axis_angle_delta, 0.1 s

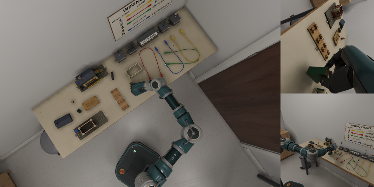R 400 -574 71, 51 -16 -85, 35 94 3, 6, tips 15 33 124, 17 63 125, 7 45 62, -10 43 56, -22 42 51. Base. Camera 276 -451 1277, 6 -9 -99, -84 -54 0

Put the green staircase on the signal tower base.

position: 0.7 2.6 1.1; rotation: -0.03 0.06 -1.00 7.5; gripper: 0.0; thumb: 0.2 1.7 -0.6; index: 0.2 -1.6 -0.6; middle: 0.0 0.0 0.0; ring: 0.0 0.0 0.0; little: 0.0 0.0 0.0
base: 0.0 0.0 0.0
